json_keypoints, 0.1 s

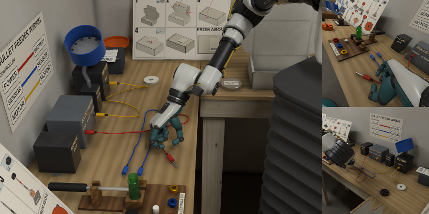R 286 -368 24, 7 34 -94, 98 -21 0, 14, tips 17 27 107, 17 67 108, 7 44 74, -10 40 66, -21 40 59. Base. Camera 883 451 809, -49 -69 -53, -80 59 -4
{"arm": {"points": [277.5, -408.9, 136.7, 269.7, -364.8, 24.1, 302.5, -372.0, 24.0], "thumb": [17.3, 26.9, 106.7], "index": [17.2, 67.0, 107.9], "middle": [6.5, 43.9, 73.6], "ring": [-9.9, 39.9, 66.0], "little": [-21.0, 39.6, 59.4]}, "base": [0.0, 0.0, 0.000]}

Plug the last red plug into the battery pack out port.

{"arm": {"points": [277.3, -408.3, 134.8, 269.5, -365.0, 21.9, 302.3, -371.6, 22.1], "thumb": [17.4, 26.8, 106.7], "index": [17.5, 66.7, 108.2], "middle": [6.5, 44.0, 73.8], "ring": [-10.0, 39.9, 65.6], "little": [-20.7, 39.6, 59.4]}, "base": [0.0, 0.1, 0.000]}
